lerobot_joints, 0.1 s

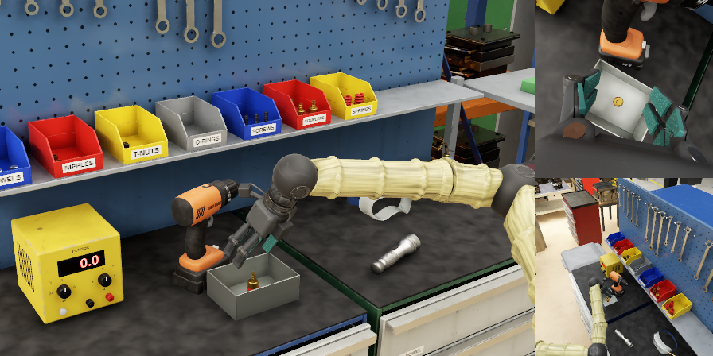R joints 149 79 43 112 77 82 60, 689 -588 115, 43 -26 -86, -51 -86 0, 80. Torso joints 612. Camera 383 798 877, 18 -90 -39, -98 -20 2
{"j1.pos": 149.1, "j2.pos": 79.1, "j3.pos": 43.2, "j4.pos": 111.6, "j5.pos": 76.9, "j6.pos": 81.8, "j7.pos": 60.0, "grip.pos": 71, "t1.pos": 612.1}

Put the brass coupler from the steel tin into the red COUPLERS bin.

{"j1.pos": 148.1, "j2.pos": 79.5, "j3.pos": 42.4, "j4.pos": 112.4, "j5.pos": 75.7, "j6.pos": 80.5, "j7.pos": 61.0, "grip.pos": 71, "t1.pos": 612.1}
